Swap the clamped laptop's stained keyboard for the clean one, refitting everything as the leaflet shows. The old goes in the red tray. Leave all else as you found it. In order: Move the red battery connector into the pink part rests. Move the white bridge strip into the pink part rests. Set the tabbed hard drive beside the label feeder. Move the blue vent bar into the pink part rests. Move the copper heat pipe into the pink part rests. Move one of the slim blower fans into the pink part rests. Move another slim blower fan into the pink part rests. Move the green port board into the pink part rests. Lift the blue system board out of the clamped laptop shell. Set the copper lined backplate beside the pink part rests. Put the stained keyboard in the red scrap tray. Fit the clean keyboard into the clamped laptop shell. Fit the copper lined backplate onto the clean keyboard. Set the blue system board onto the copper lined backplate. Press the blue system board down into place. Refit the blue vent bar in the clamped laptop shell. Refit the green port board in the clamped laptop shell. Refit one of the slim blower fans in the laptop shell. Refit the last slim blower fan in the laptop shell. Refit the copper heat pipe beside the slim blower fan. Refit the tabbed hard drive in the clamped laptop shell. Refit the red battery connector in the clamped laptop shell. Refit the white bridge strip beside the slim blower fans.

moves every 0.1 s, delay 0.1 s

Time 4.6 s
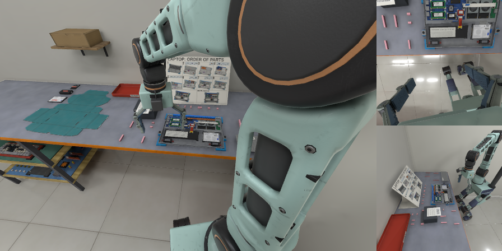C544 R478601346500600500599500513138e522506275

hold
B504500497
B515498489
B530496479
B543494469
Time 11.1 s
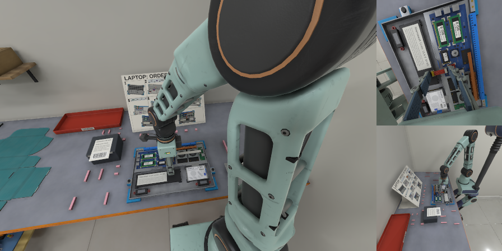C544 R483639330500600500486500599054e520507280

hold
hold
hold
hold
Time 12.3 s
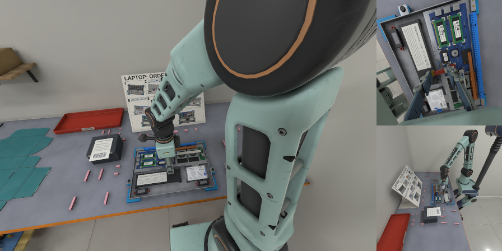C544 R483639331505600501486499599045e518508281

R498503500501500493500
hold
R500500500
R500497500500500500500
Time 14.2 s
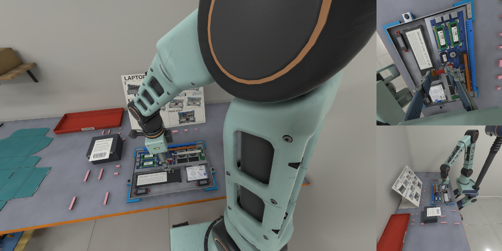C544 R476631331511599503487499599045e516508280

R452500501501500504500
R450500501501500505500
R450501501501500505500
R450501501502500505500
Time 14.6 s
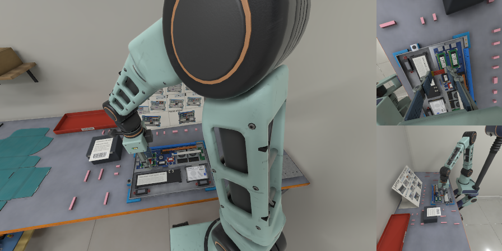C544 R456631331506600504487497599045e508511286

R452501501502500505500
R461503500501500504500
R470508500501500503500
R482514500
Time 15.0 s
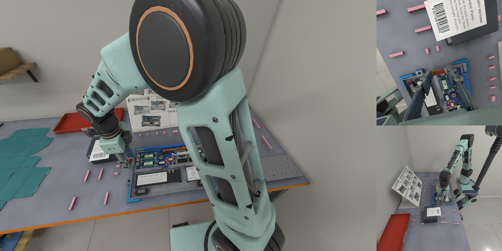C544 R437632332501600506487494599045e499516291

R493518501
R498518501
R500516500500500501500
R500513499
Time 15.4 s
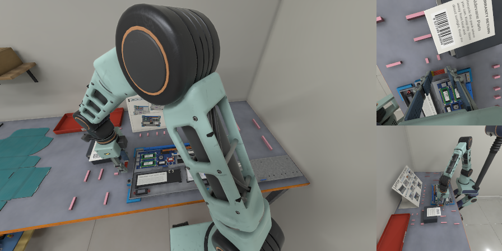C544 R434640332499600507487493599045e496518293

R500509500
R500506500
hold
hold
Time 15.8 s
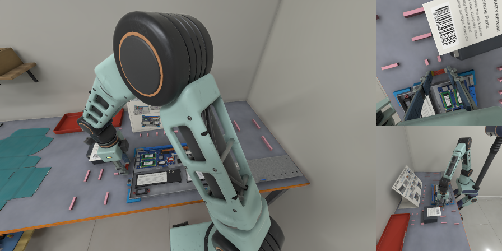C544 R433642332499600507487493599045e495519294

R501502500
R501501500500500500511
hold
hold
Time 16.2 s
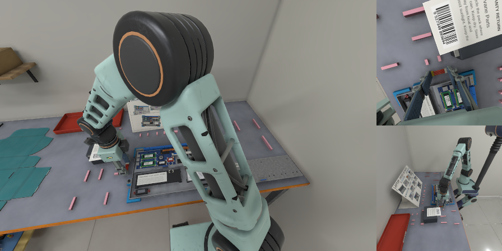C544 R434643332499600507487493599053e495519294

R500500501
hold
hold
hold
R500497500
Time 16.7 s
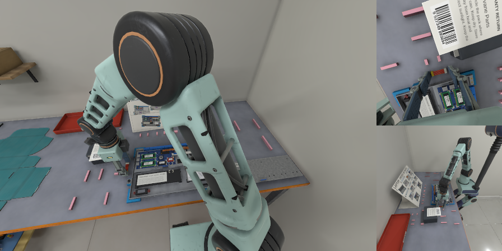C544 R434643332499600507487493599056e495519294

R500493500
R500486500
R501480500499499500460
R505478501499499500460
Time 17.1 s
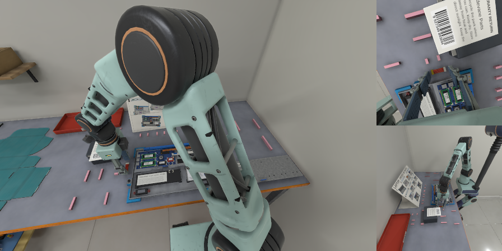C544 R434637332499600507486493599056e498517292

R512482503500500500460
R525489508499501500461
R537495511
R545499514498500499500
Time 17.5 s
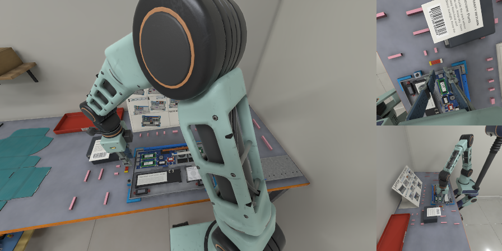C544 R442632334498600506487494599018e503514290

R549500515
R550500515498500499500
R550500515
R549500515498500499500
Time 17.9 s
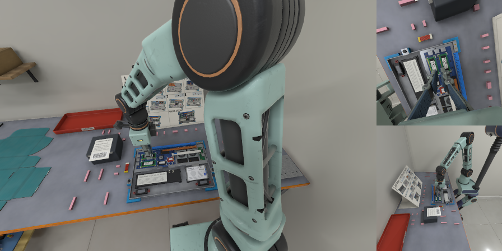C544 R466632341499600503487497599011e515510287

R548500515
R544502513498501499500
R536504510
R523509507
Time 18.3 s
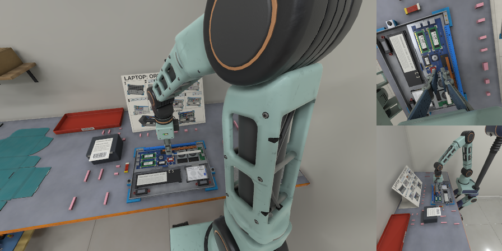C544 R484633346499600500487500599011e520509287

R512513504
R504514501
R501511500
R500507500
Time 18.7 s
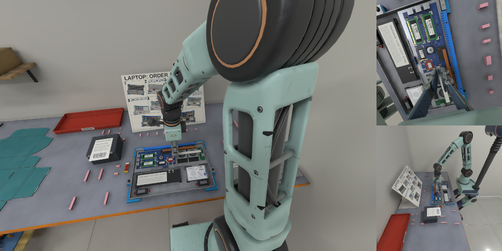C544 R488638347500600500487500599011e520510290

hold
R500501500
hold
R500500500500500500489
hold
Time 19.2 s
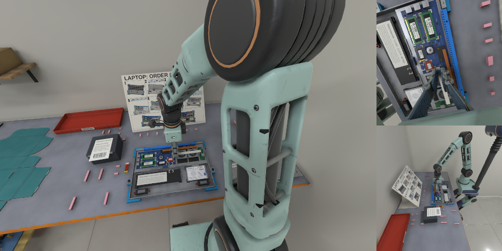C544 R488639347500600500487500599011e520510290

hold
hold
hold
hold
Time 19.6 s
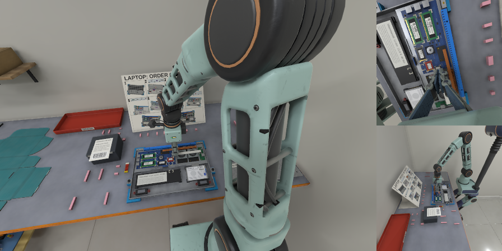C544 R488639347500600500487500599001e520510290

R499498500
R499496500
R500493500
R500491500
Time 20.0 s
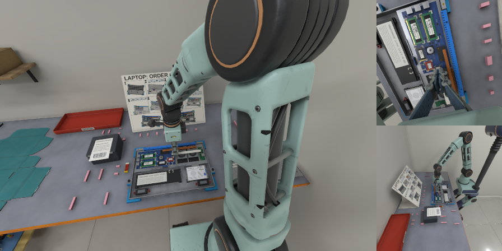C544 R487638347500600501487499599000e520510290

R500491500
R500494500
R500498500
hold
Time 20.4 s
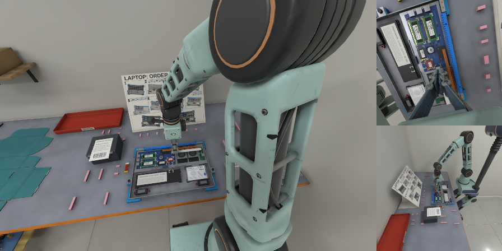C544 R488634347500600500487500599000e521509288

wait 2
R500497500
R500493501
R502486503
R507482507
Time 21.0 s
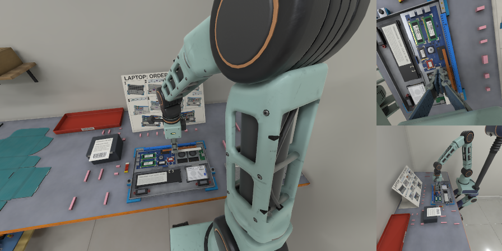C544 R488632347500600501487500599000e521508286

R516486517
R525492528
R532498535
R536500539e502507521
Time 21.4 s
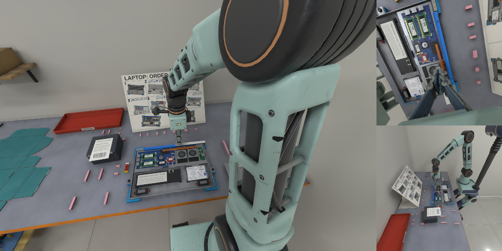C544 R494627354500600500487500599000e523509287

R536501540
R536500540
R537500541
R537500541
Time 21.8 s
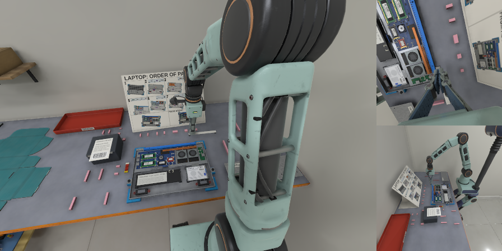C544 R512627373500600500487500599000e526514301

R537501541
R537502540
R534506538
R530512533
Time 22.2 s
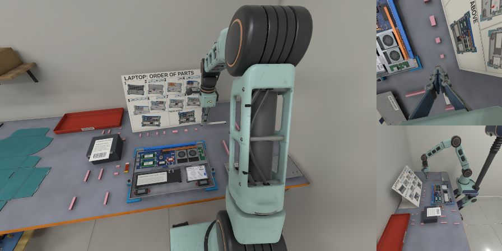C544 R526627389500600499487500599000e530519310

R522519523
R512523513
R504522506
R501520502
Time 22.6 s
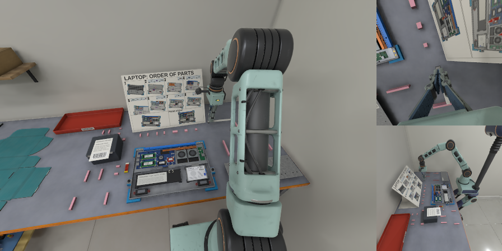C544 R536635399500600500487500599000e534527320

R500516500
R500511500
R500506500
R500503499
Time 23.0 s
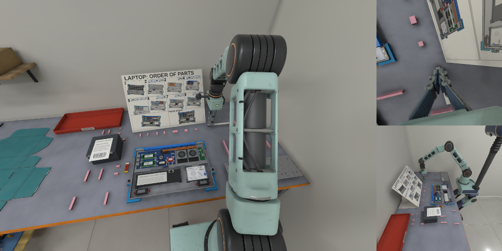C544 R536642400500600500487500599000e534529323

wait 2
R500502499
R500501499499500500510
R500501499499500500505
hold
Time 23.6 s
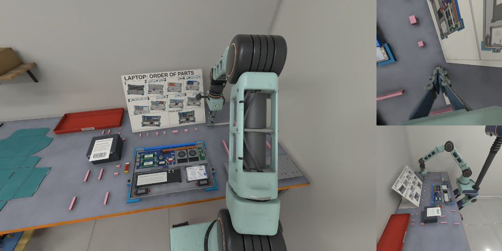C544 R536642399500600500487500599007e534530323

hold
hold
hold
R499497500
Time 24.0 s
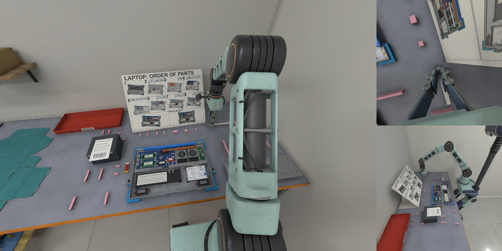C544 R536642399500600500487500599011e534530323

R499493500
R500485500
R500480500
R500485500e491495495
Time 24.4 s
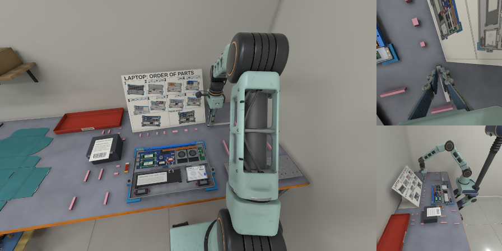C544 R536637399500600500487500599011e534528322

R500495500e483499498
Re482501500
Re482501501
Re482502501
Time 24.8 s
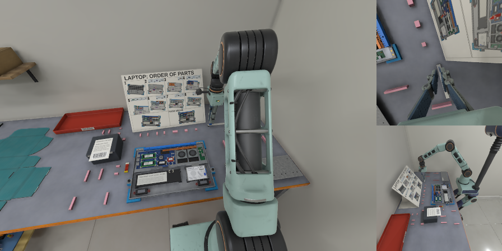C544 R536635399500600500487500599011e526528321

R500500500500500500503e483503500
R500494496500503500503
R498487490500506500497
R497488482500511500500
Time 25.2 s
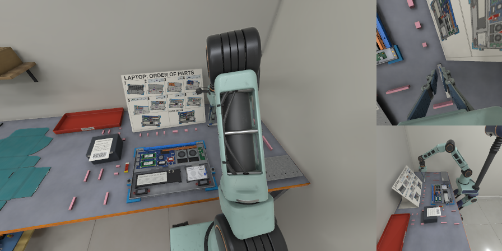C544 R536632397500600500492500600009e522526318

R495495475500515500500
R495499471500518499500
R495499469500518499500
R494500469499518500500
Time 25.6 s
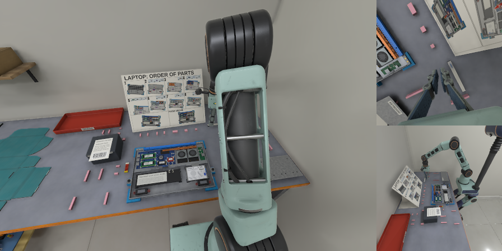C544 R534630387500600501513499599009e520521311

R494500469499519500500
R494500469499520500500
R494499468500519500500
R495500469500519500500
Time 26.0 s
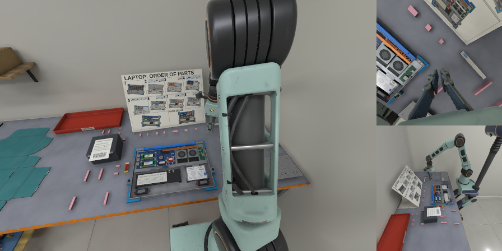C544 R531631372500600501544499590009e519513298

R494500469499519500500
R494500470499518500500
R494499469499519500500
R495499469499519500500
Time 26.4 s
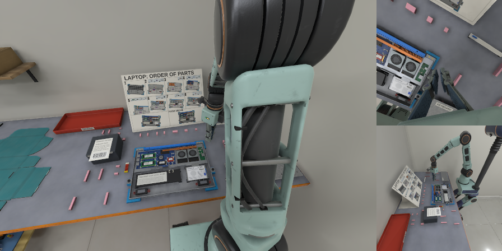C544 R528631360500600501565499576009e520510290

R494500469499519500500
R495500469500519500500
R495500469500519500500
R494500469499519500500
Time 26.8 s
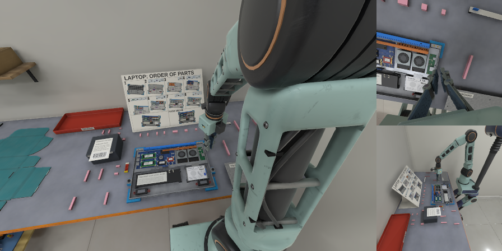C544 R526631345500600501586499551009e525506276

R494500469499519500500
R494500469499518500500
R495500470500518500500
R495504474500516500500
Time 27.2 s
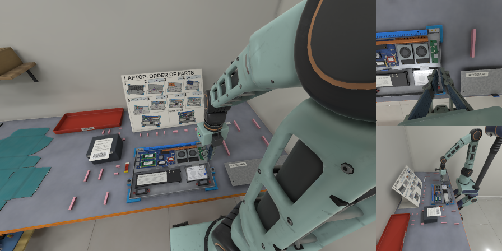C544 R523631333500600500596499529009e531505268

R496509479499513500500
R498512488499508500500
R499514495
R500511498
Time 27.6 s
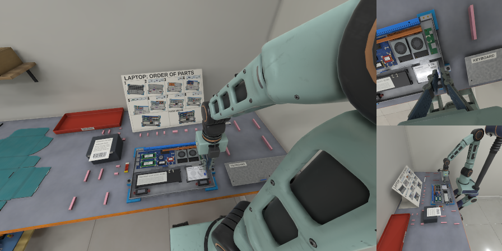C544 R522635326501600500599499513009e533504264

R500506500
hold
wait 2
R500501500
R500503500500501501500
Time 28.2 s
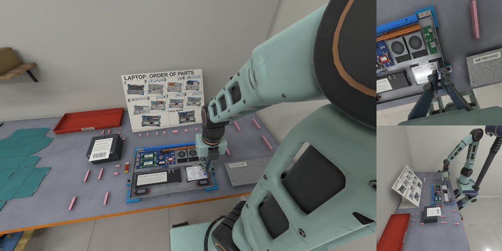C544 R522637326501600500599499513009e532504265

R500506500
R500508500
R500508499
R500507499
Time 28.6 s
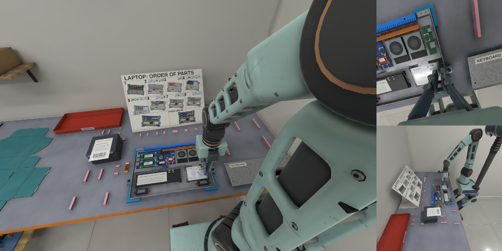C544 R522639326500600500599500513009e531504267

R499505500
R499503500
hold
R500500500500500500491
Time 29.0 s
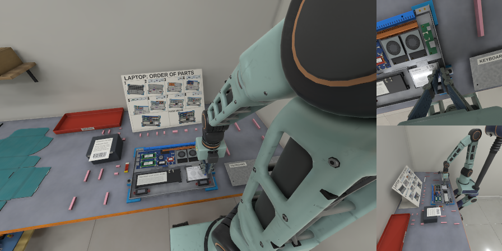C544 R522642325500600500599500512009e529505269

hold
hold
hold
hold
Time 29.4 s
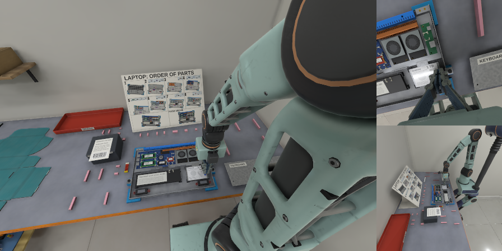C544 R522641325500600500599500512001e529505269

hold
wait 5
R500498500
R500494500
R500485500
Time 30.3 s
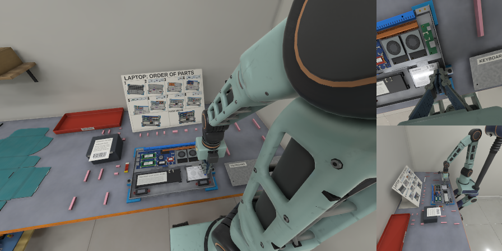C544 R522641325500600500599500513000e529505269

R499478500e519499483
R494477500
R486480499
R473487499
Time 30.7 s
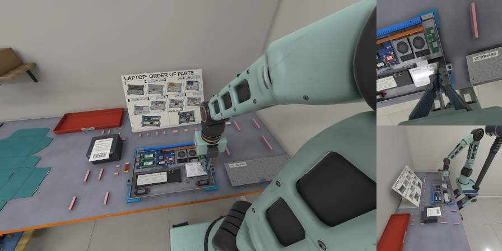C544 R519631325500600500599500512000e537504261

R460495498
R452499498
R449500498
R447500498
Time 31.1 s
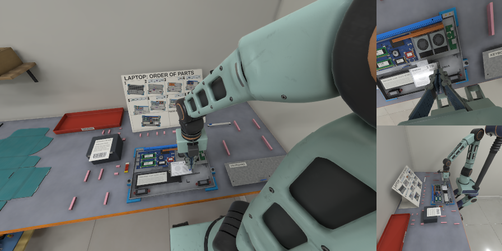C544 R502630325501600500599499512000e533504264

R447501498
R446500497
R447500498
R447500498
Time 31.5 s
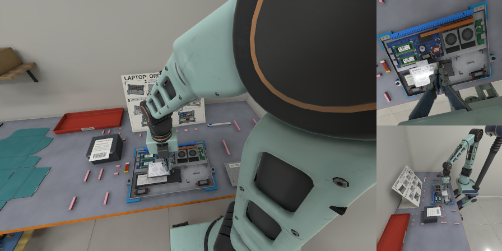C544 R479630324501600500599499512000e522505269

R447501498
R448501498
R447500498
R447500498499500501500
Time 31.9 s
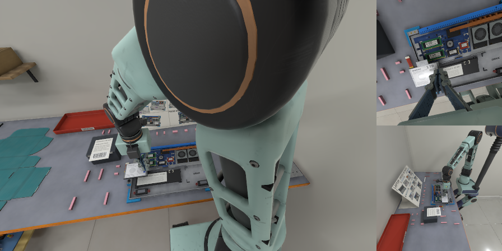C544 R456630324501600500599499512000e509508274

R447500498
R448500498e467514504
R448500497
R448501498
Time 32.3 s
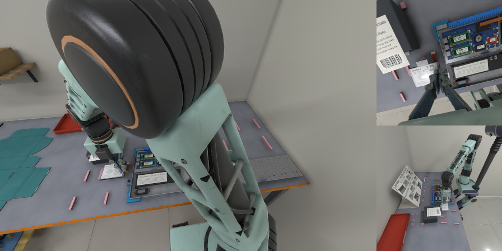C544 R433630323501600499599499513000e494514278

R451502498
R459507498
R471512499
R484516500
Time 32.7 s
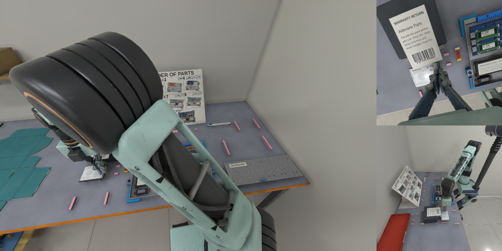C544 R414632322501600499599499512000e480522280

R494517500
R499514500
R500510500
R500506500
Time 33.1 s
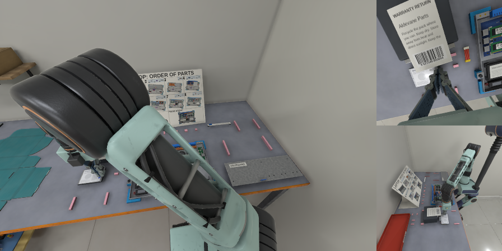C544 R411639322500600499599500512000e475527281

R500503500500500500510
R500503500500500500505
hold
hold
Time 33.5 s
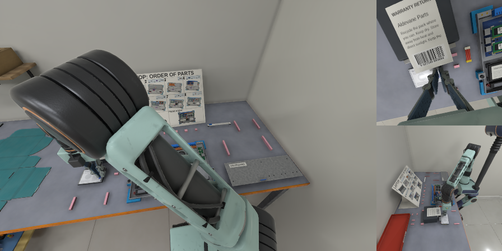C544 R411640322500600500599500512010e475527281

hold
hold
R501499500
R501496501500500500512
R502488501500499500500
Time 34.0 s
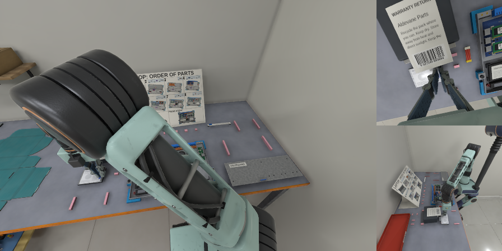C544 R411639322500600500599500512011e476526281

R504481500500498500500
R509481500500495500500
R516487501500491499500
R524493502500486499500
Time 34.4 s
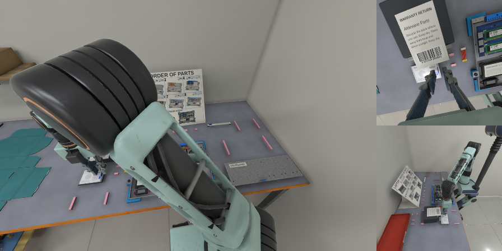C544 R413633323499600500599501516023e479523281

R529498502500483500500
R531499502500482500500
R532500502500482500500
R530500503500481500500
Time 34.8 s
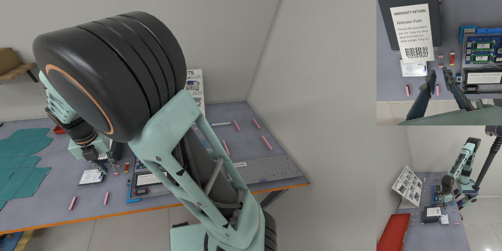C544 R426631323500600500591500542023e490516280

R530500506500481499500
R526499510500482499500
R522500514500482499500
R519500518500481500500
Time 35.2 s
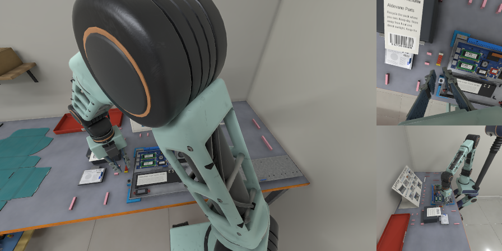C544 R437631326500600500578500563023e496514281

R517500520500482500500
R517500521500482500500
R517500521500481499500
R517500521500481499500
